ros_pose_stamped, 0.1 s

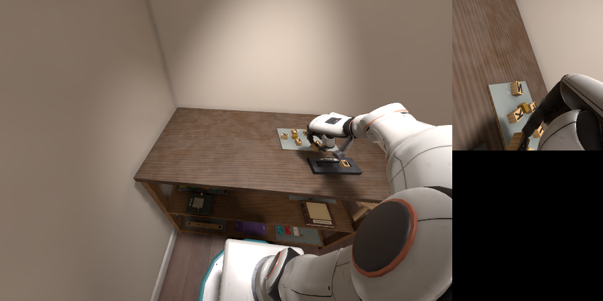R 549 -178 84, 29 -27 -92, 81 58 8, 15, tips 21 41 176, 21 91 178, 10 64 89, -14 59 80, -31 59 73. Base. Camera 21 165 546, 69 8 -72, 11 -99 0
pose: {position: {x: 0.5488, y: -0.1779, z: 0.0842}, orientation: {x: 0.454, y: 0.868, z: -0.056, w: 0.194}}
gripper: {position: 0.0152}
thumb: {thumb_x: 0.0215, thumb_y: 0.0406, thumb_z: 0.1764}
index: {index_x: 0.0215, index_y: 0.0907, index_z: 0.1775}
middle: {middle_x: 0.0097, middle_y: 0.0636, middle_z: 0.0894}
ring: {ring_x: -0.0145, ring_y: 0.0592, ring_z: 0.0802}
little: {little_x: -0.0311, little_y: 0.0589, little_z: 0.0728}
base: {forward: 0.0000, left: 0.0000, turn_left: 0.000}

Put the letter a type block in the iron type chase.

pose: {position: {x: 0.5312, y: -0.2054, z: 0.0838}, orientation: {x: 0.523, y: 0.827, z: -0.067, w: 0.196}}
gripper: {position: 0.0006}
thumb: {thumb_x: 0.0224, thumb_y: 0.0527, thumb_z: 0.1737}
index: {index_x: 0.0228, index_y: 0.0794, index_z: 0.1744}
middle: {middle_x: 0.0096, middle_y: 0.0631, middle_z: 0.0899}
ring: {ring_x: -0.0150, ring_y: 0.0609, ring_z: 0.0796}
little: {little_x: -0.0308, little_y: 0.0593, little_z: 0.0724}
base: {forward: 0.0000, left: -0.0001, turn_left: 0.000}
